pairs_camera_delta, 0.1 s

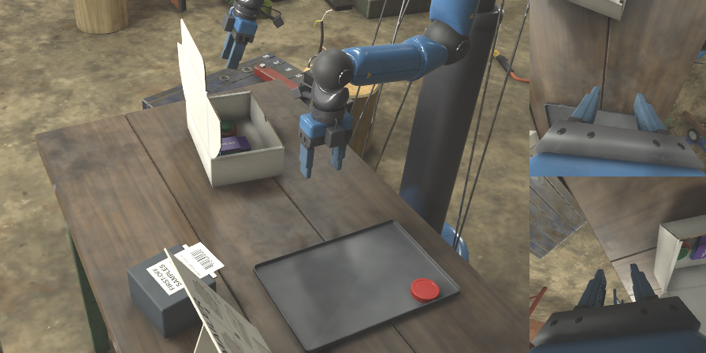R -90 -302 1666, -32 80 51, 29 60 -75, 44. L 116 -22 1320, -4 78 62, 91 -23 35, 60. Base. Camera 904, 3 -79 -62

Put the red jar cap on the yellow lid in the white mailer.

R: position x=+0 y=+0 z=+0 | L: position x=+40 y=+39 z=-36 rotation rx=-0.3 ry=-0.8 rz=-1.4 grip=+4 | base forward=+0 left=+0 turn_left=+0.0
